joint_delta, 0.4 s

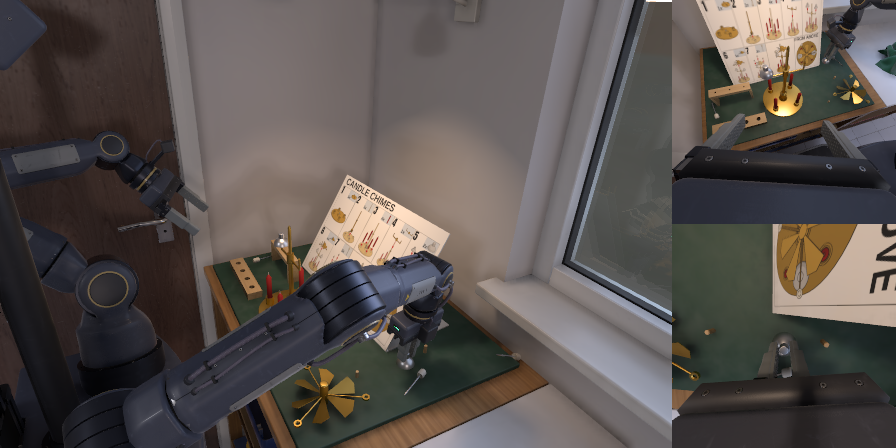R joints -3 61 18 59 -29 68 -76, 609 -71 43, -3 15 -99, 98 18 0, 16. L joints 6 -48 -11 131 3 55 -46, 264 282 283, 67 -25 -70, -36 -93 0, 110. Torso joints 498. Base. Camera 133 -667 717, 40 80 -44, 90 -44 2

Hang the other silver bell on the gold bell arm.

R497492502497503511500492 B500500500
